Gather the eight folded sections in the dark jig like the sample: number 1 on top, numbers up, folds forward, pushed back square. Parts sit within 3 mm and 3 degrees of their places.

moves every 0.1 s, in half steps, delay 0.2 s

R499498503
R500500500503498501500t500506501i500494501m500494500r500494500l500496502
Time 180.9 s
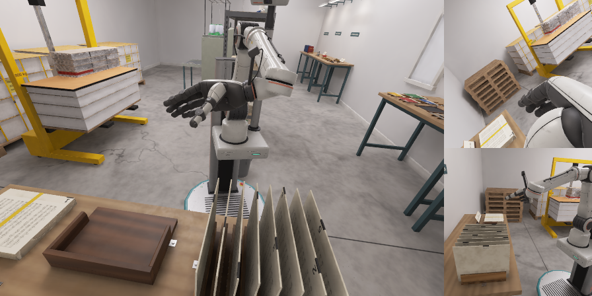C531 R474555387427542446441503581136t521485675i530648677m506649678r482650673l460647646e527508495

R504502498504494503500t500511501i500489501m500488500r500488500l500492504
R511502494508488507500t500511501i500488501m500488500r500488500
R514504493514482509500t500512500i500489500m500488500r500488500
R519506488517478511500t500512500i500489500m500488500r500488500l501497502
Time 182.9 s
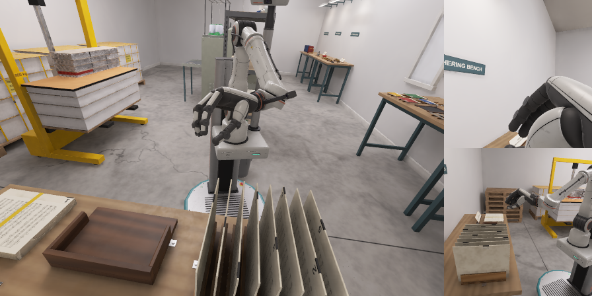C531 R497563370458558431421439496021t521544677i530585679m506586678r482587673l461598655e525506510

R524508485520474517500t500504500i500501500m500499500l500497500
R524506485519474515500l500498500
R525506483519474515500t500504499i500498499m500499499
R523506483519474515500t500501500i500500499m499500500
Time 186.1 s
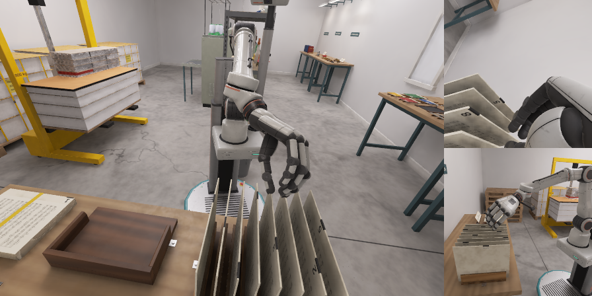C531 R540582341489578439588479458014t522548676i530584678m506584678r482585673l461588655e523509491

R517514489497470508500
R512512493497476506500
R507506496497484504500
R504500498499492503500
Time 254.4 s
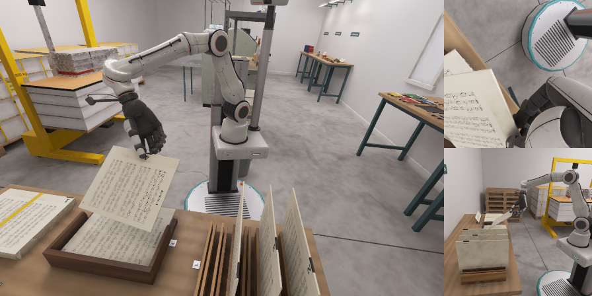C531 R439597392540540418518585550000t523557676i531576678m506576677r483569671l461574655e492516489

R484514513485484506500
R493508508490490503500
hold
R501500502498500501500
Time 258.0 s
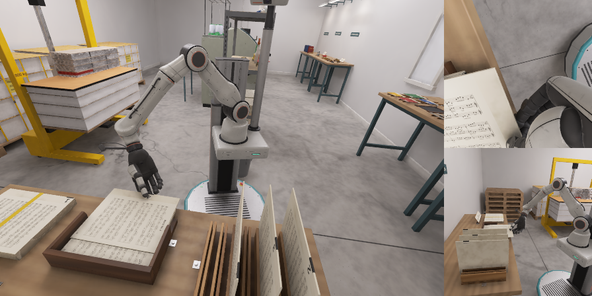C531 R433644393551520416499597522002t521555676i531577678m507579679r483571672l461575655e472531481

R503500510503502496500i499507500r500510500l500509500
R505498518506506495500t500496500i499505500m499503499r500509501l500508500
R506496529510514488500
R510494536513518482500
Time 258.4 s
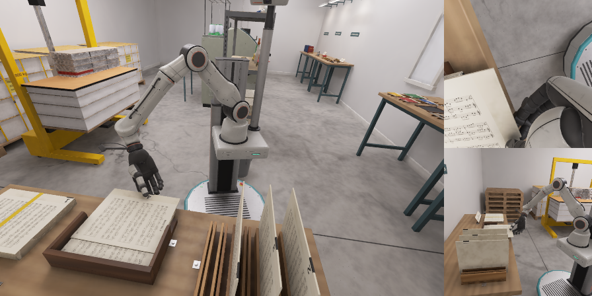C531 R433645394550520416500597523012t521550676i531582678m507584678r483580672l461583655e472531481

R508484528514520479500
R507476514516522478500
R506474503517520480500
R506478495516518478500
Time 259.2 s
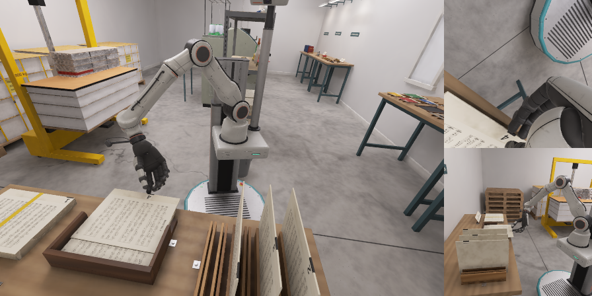C531 R434639398530528409537585538014t521549676i530584678m506584678r483585673l461587655e476526484

R496498459507514487500
R498498470505508493500
R498498483
R500498496
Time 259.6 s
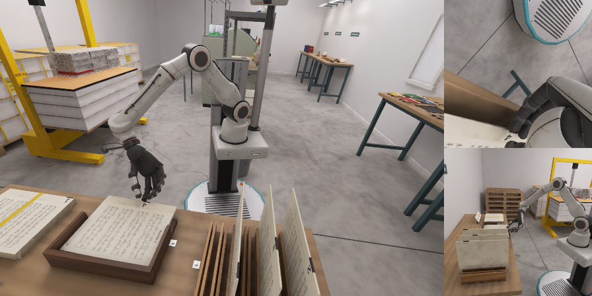C531 R432640387523533408553575540014t521549676i530584678m506584678r483585673l461587655e474530479

hold
Ri501499500
R502496499
R504488507499504498500
R507476517502506495500
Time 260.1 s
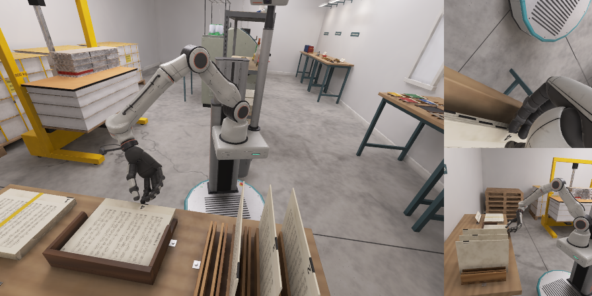C531 R432639385522534409554573541014t521549676i530585678m506584678r483585673l461587655e474531478

R519462519507510492500
R535450511512514489500
R560440489517518489500
R576438469519520488500
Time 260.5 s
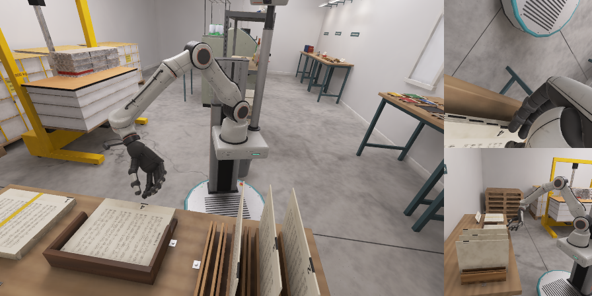C531 R435633388518536409561569539014t521549676i530584678m506584678r483585673l461587655e477528480

R584434458519520488500
R586434457518520486500
R586434457517520484500
R585434455516520483500
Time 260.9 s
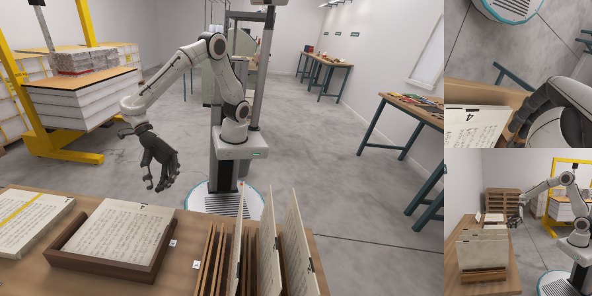C531 R450620381507548413573558537014t521549676i530584678m506584678r483585673l461587655e491518483

R585432455516520483500
R582434459515520481500
R581434457512520480500
R583436456512520480500
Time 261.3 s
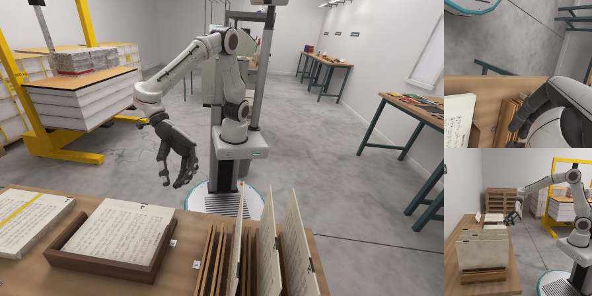C531 R469607372498559419585544530014t521549676i530584678m506584678r483585673l461587655e503513486

R585438455511518478500
R585442455509518479500
R587450454508520477500
R592456452508520477500
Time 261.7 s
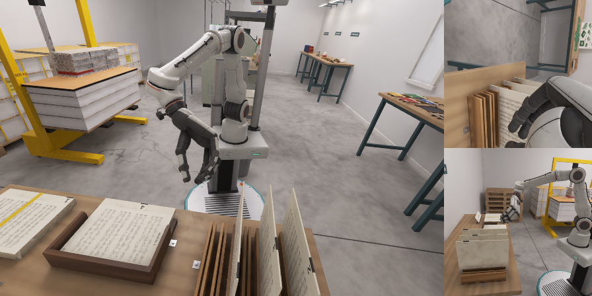C531 R487593363495567426594527519014t521549676i530584678m506584678r483585673l461587655e509512486

R593468449506520477500
R596480450504518478500
R598490451503518476500
R597498452501518477500
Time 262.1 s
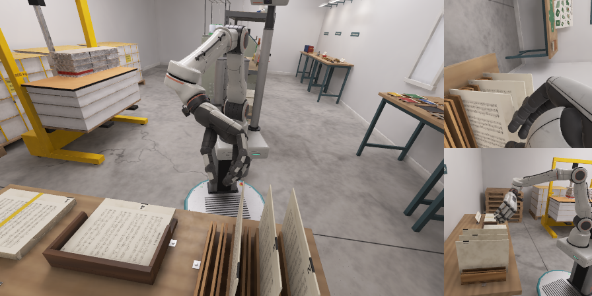C531 R507586352495574432599510505014t521549676i530584678m506584678r483585673l461587655e514511485

R590504453501516477500
R581506457499514480500
R559504471497512486500
R536502483497506490500
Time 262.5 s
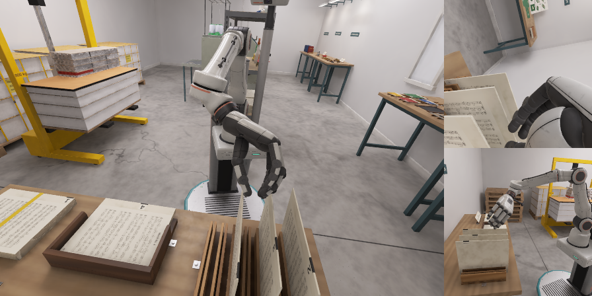C531 R528586342499577436599494491014t521549676i530584678m506584678r483585673l461587655e517512480

R514500493497502495500
hold
hold
R499498503
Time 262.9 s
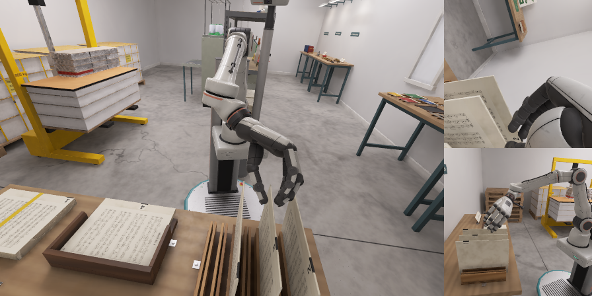C531 R535586338500576435598488486014t521549676i530584678m506584678r483585673l461587655e519513479

hold
hold
R497498504
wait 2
R499498503
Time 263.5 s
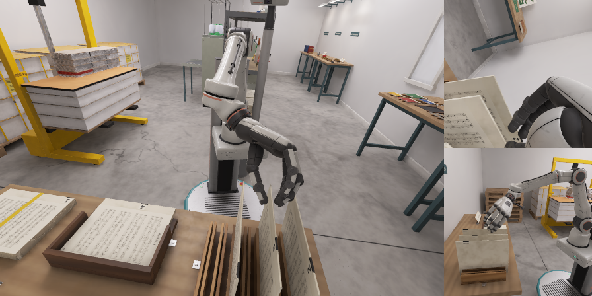C531 R535586338500576435598488487014t521549676i530584678m506584678r483585673l461587655e519513479

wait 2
R503510492
R504524478
R504538464
R503542458500500500500
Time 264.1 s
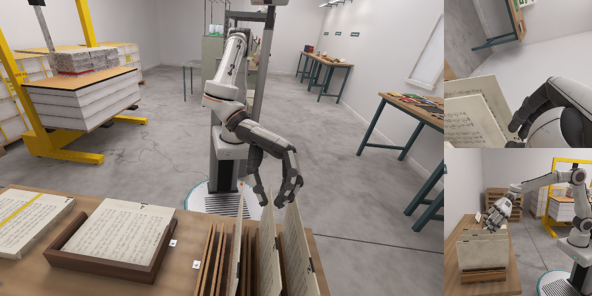C531 R536588336500576435598488487014t521549676i530584678m506584678r483585673l461587655e518513478

R499538464
R496528475
R495512491
R497502499
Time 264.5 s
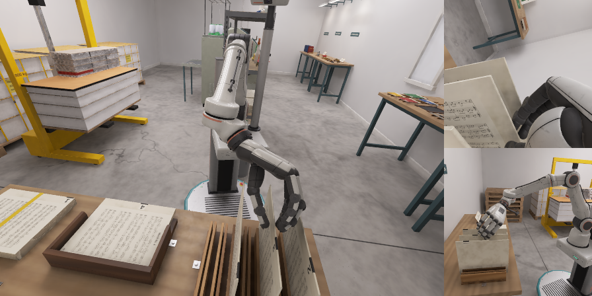C531 R536597328500576436598488487014t521549676i530584678m506584678r483585673l461587655e517518468

hold
hold
Rt500502500i500497500m500497500r499497500l500498500
Rt500504500i500494500m500495500r499495500l500496500
R500498500m500495500r500494500
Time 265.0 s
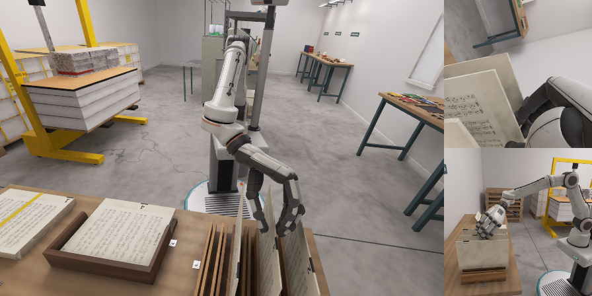C531 R536598327500576435598488487014t521549676i530584678m506584678r483585673l461587655e517519466

R499500498t500504501i500494500m500495500r500494500l500496500
Rt500503501i500494500m500495500r500494500l500496500
Rt500504500m500495500l500496500
R500498500t500502499i499498499m500499500r500496500l500495500
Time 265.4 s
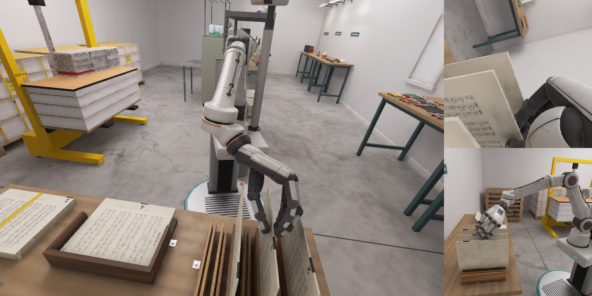C531 R536598326500576435598488487003t521553677i530577679m506578678r482578673l461582655e517520466

R499498498t501515495i499493497m500498498r500496500l500494500
R500486500t503527489i498488494m501495496
R499466503t504534485i499483492m501492495
R499434503t504532486r501496498
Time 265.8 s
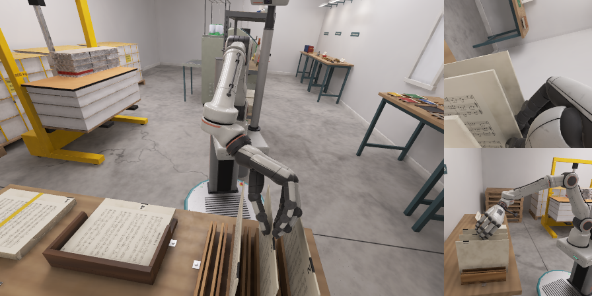C531 R536598326500576435598488487000t521555677i530575678m506577678r482572673l461576655e517520465

R499410503i499482493m500490496r501494497l500499500
R498394501
R500388500t503530487r501494497
R500388500i497480491r501498499
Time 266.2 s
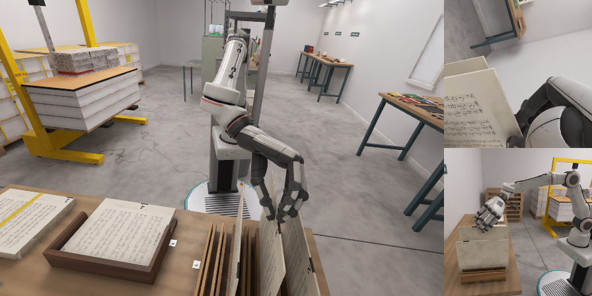C531 R535583326501576435598488487000t522557676i531575678m506577677r482570673l461574655e517518468

R500390500
R498386501
R499388503
R497392504
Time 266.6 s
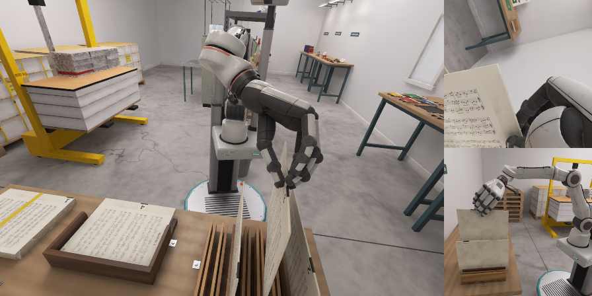C531 R536559326501576435598488487000t522557676i532575678m506576678r483569672l461573655e518517470

R491404505499498503500
R478430514499490507500
R464464526500484513500
R449488536500478518500
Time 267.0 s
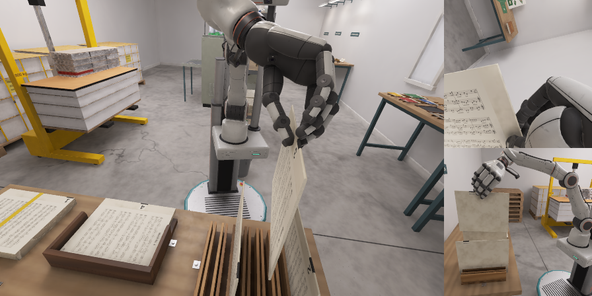C531 R534536327500576435599490489000t522557676i532575678m506576678r483569672l461573655e517520466

R438498546500472521500
R433506549499470523500
R435506548500470525500
R435510548500470525500
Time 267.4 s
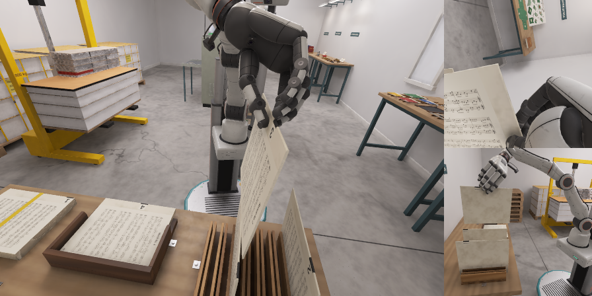C531 R522534335501576435600505507000t522557676i532575678m506576678r483569672l461573655e512522462

R433516549497470524500
R434524551496470522500
R437528551494470523500
R437534551494472523500
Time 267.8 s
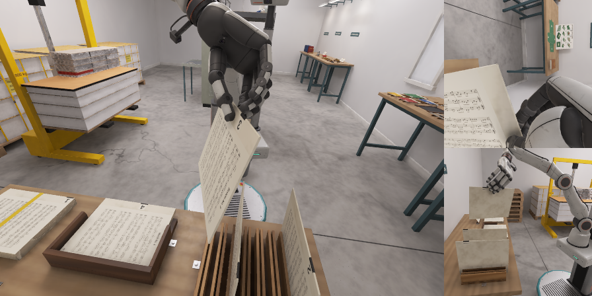C531 R508536345502573432593523528000t522557676i532575678m506576677r483569672l461573655e508523463

R437540551492472523500t501530487i496480491r500499500
R434548551492470523500
R437552551491470521500
R435558552488472520500
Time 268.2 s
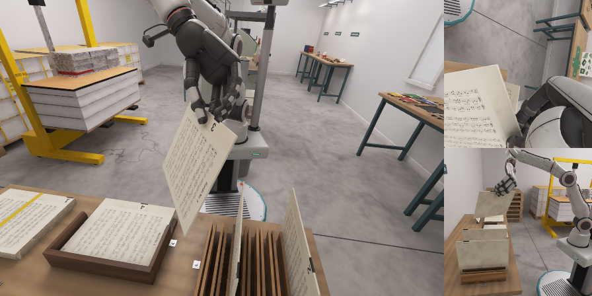C531 R493544355505568427579541545000t522557676i530576678m506576677r483569672l461573655e507518472

R435560552486472521500i500479491m501492496r500501500
R435562552486472521500
R434564551485472519500
R434566551484472517500r500498499
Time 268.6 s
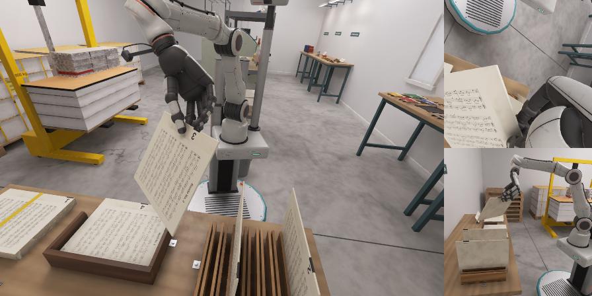C531 R479557365512561422560558555000t521557676i530576678m506575677r483569672l461573655e507514481

R434568551483472516500
R433566549482472516500
R433566549481472515500
R433566549480472513500
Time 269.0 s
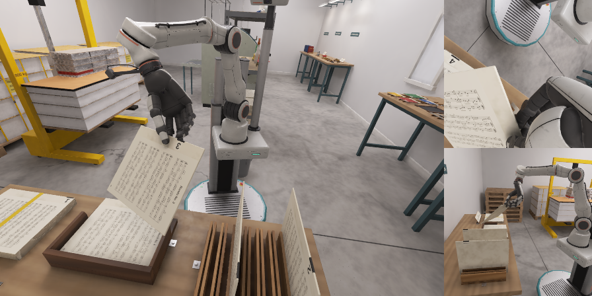C531 R464572376523552418540572557000t522557676i531576678m506575677r483568672l461573655e506512488

R432566547480474513500
R430568548477474512500
R432568547476474510500
R435566543478474509500
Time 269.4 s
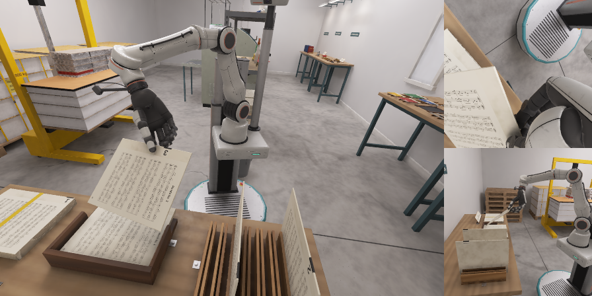C531 R449587386538541417521583551000t522557676i531576678m506575677r483568671l461573655e501513490

R443558537481478508500
R458542527485486506500
R475524517490492503500
R490508507
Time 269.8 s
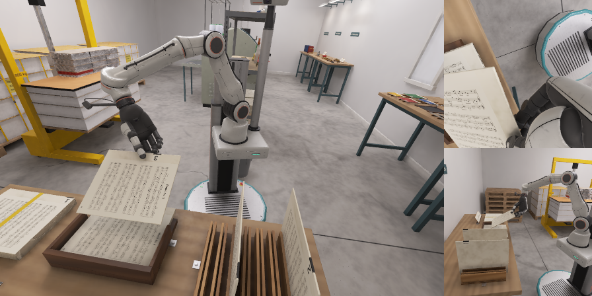C531 R436600395552531420507591540000t522557676i531576678m506575677r483568671l461573655e489517489

R498500501499500503500
hold
hold
hold
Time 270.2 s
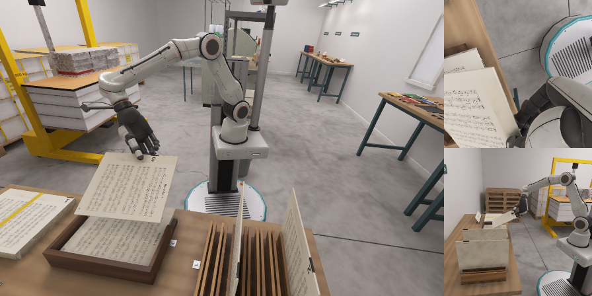C531 R434603397554529421505593537000t522557676i531576678m506575677r483568671l461573655e485519488

hold
R504498500t500530488i497479491m500493497
hold
hold
hold
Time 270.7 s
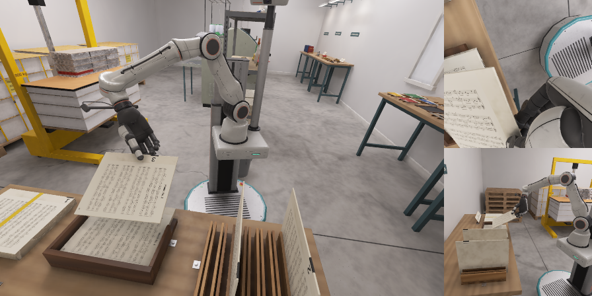C531 R434603396554529421505593538000t522556676i530576678m506575677r483568671l461573655e486519488

R502506495498500501500
R500520487498500505500
R498542479500502509500
R497558472501504511500
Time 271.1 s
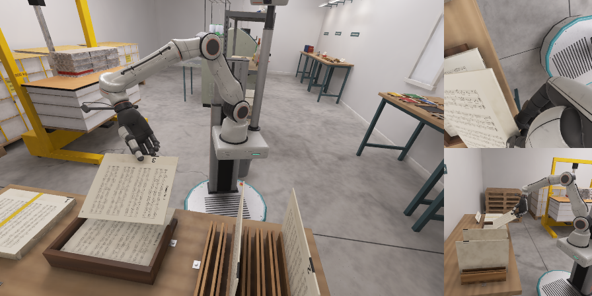C531 R434604395553529421504593537000t521556676i528576678m505575677r483567671l461573655e486519488

R500572482497502508500
R501582497494502505500
R504590512488502504500
R506594515483502502500
